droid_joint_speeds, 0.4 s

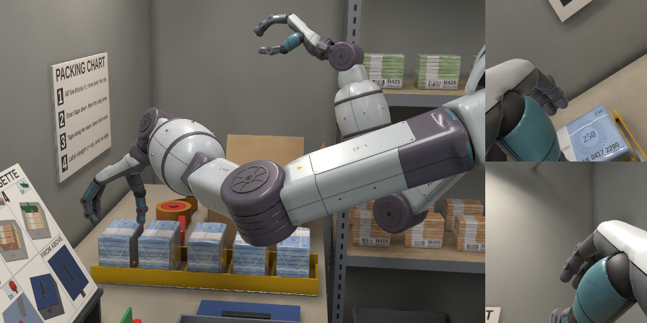R joints 43 12 20 125 17 -53 18, 726 -405 552, 94 11 -32, 33 -39 86, 40, tips 21 28 153, 30 88 155, 6 88 154. L joints 78 21 -62 71 31 -79 59, 910 96 149, -1 0 -100, -96 -27 0, 90, tips 21 -3 153, 30 -113 154, 6 -113 154. Torso joints 542. Base. Camera 107 1297 660, 36 -90 -25, -93 -37 1

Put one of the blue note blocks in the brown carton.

[0.00, 0.00, 0.00, 0.00, 0.00, 0.00, 0.00, 0.66, 0.000, 0.000, 0.000, 0.000, 0.000, 0.000, 0.000, 0.000, 0.000, 0.01, -0.04, 0.02, -0.10, 0.09, -0.03, -0.07, 0.30, -0.001, -0.008, 0.001, 0.000, 0.009, 0.000, 0.000, 0.005, 0.000, 0.000, 0.000, 0.000, 0.000]
